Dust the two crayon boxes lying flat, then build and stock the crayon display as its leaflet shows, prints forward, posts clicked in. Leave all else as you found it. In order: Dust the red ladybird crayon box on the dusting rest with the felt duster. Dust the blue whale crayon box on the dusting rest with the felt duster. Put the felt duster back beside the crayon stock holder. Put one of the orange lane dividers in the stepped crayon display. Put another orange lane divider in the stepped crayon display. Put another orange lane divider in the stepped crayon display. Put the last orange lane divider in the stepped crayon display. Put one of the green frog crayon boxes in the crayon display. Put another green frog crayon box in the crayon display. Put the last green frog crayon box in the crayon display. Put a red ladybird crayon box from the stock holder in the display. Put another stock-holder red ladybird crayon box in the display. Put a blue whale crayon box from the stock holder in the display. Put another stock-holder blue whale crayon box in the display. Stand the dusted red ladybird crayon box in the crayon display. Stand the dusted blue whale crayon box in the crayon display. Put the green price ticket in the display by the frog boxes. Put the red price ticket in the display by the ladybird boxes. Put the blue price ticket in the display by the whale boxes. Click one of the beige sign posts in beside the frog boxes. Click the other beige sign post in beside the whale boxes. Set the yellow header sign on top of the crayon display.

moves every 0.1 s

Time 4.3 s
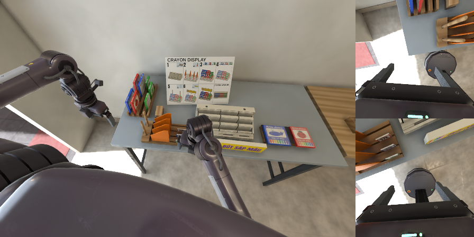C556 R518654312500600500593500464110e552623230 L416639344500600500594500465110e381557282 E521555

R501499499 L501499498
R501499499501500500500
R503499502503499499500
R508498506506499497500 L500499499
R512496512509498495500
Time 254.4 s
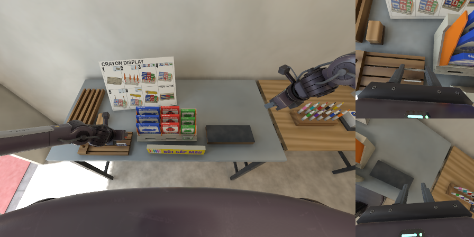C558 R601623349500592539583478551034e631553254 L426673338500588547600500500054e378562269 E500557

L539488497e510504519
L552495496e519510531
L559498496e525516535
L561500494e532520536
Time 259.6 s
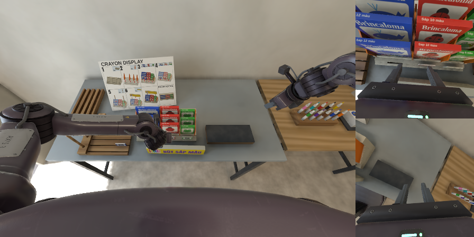C558 R601623348500592538583479551034e630553254 L477672333500588547600500500066e405577295 E500557

L439500493e454476474
L440500493e458476471
L441500493e460477466
L441500491e465479462
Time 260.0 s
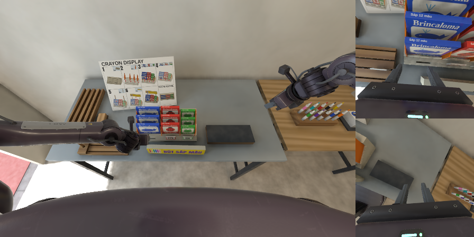C558 R601623348500592539583479551034e631553254 L455672331500588548600500500066e387567282 E500557

L442500489e470482460
L449499487
L458501484500500499500
L473507488e491500476
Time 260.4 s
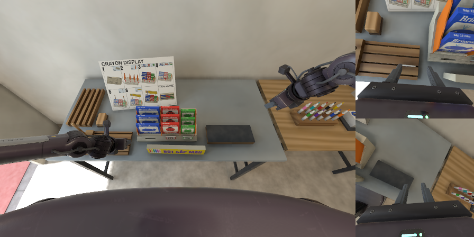C558 R601623349500592539583479551034e631553254 L429672326500588548600500500066e375560264 E500557

L486512493
L495509497
hold
L500500499
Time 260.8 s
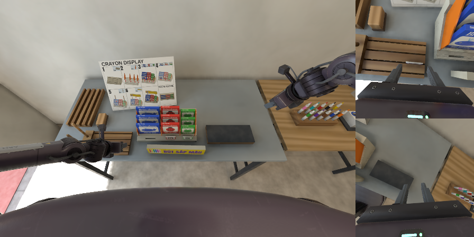C558 R601623349500592538583479551034e630553254 L425676324500588547600500500066e375561262 E500557

hold
hold
hold
L499507503
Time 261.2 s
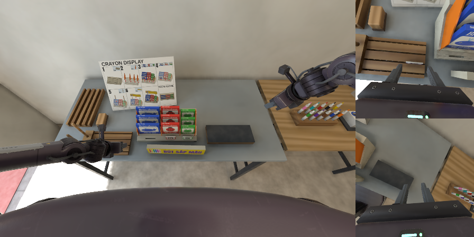C558 R601623349500592539583478551034e631553254 L425676324500588548600500500066e375561262 E500557

L498514507
L499515508
L499513506
L500512505
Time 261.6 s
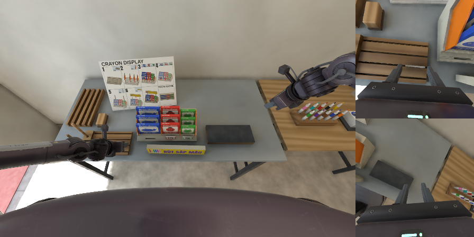C558 R601623349500592538583479551034e630553254 L425682327500588547600500500066e377565266 E500557

L500510505
L500506503
hold
hold
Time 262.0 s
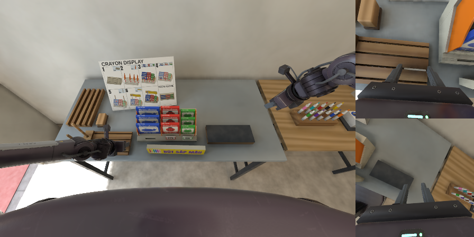C558 R601623349500592539583478551034e630553254 L425685329500588547600499500066e379567268 E500557

L499499499500500500483
hold
hold
hold
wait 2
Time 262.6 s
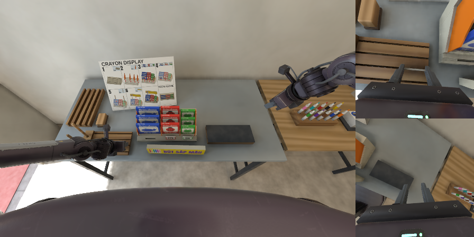C558 R601623349500592539583478551034e631553254 L425685329500588547600500500054e379567268 E500557

hold
hold
L505489499
L513479500
L531481502e508500515
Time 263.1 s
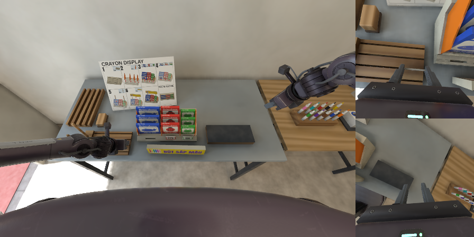C558 R601623349500592539583478551034e631553254 L429680329500588547600499500054e378565268 E500557

L549487504e517507529
L554490506e522512533
L551491505e524514530
L544492504e525514526
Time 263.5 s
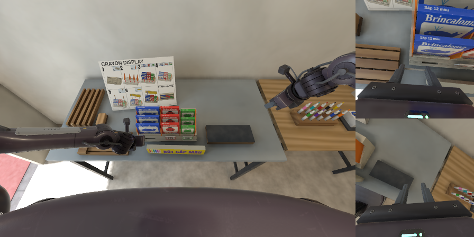C558 R601623349500592538583479551034e630553254 L449676331500588547600500500054e386569280 E500557

L537494503e523513522
L527500506500500500500e521512518
L517505510e518510514
L509507510e513507509
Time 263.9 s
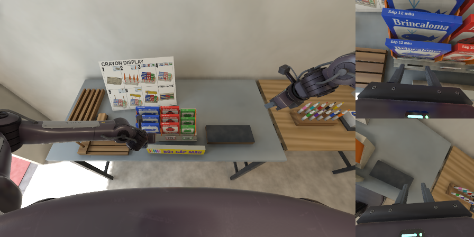C558 R601623349500592539583478551034e630553254 L462676335500588547600500500054e395574288 E500557

L502507507e508504505
L499504503
hold
L499499499
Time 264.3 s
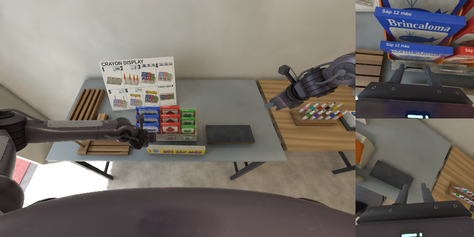C558 R601623348500592539583479551034e630553254 L463678337500588547600500500054e397575289 E500557

hold
hold
hold
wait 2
L499501500
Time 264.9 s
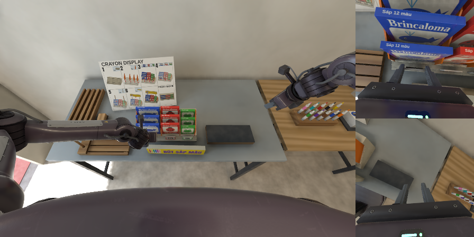C558 R601623348500592538583479551034e630553254 L463678337500588547600500500054e396575289 E500557

L499502500
L500504500
L499504500
L499503500
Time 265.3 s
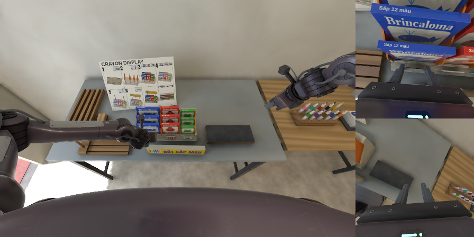C558 R601623348500592538583479551034e630553254 L463680338500588547600500500054e397576289 E500557

L499502502
L499502502
L499503501
L499504500501499500500
